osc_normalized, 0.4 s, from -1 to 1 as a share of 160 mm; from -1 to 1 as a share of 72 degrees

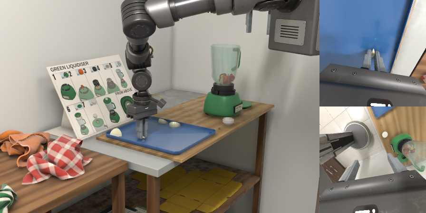R 320 40 405, 0 0 -100, 98 17 0, 82. L 435 471 31, 0 0 -100, -26 97 0, 11. Camera -840 1143 534, 83 -49 -26, -50 -86 1

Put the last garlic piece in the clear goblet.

[0.000, 0.000, 0.000, 0.000, 0.000, 0.000, -0.49, 0.019, -0.061, 0.289, 0.000, 0.000, 0.000, 0.87]
